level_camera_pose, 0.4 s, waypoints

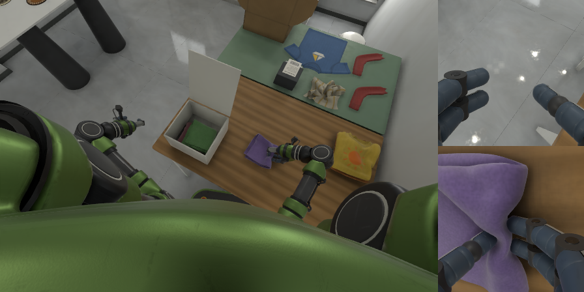R 263 799 251, -26 96 14, 84 29 -45, 9, tips 0 -21 146, 12 5 147, -12 5 147. L -395 686 386, -18 73 66, 98 17 7, 40, tips 0 29 146, 12 -28 146, -12 -28 147. Base. Camera 821, 0 93 36, 100 0 0
R566700313474596514584529455009t500500500i500500500m500500500 L401672347482573566598517507040t500500500i500500500m500500500 B500500500

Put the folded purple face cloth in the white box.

R564697313474596514584529455001t500533482i500473484m500475485 L401671347483573566598516507040
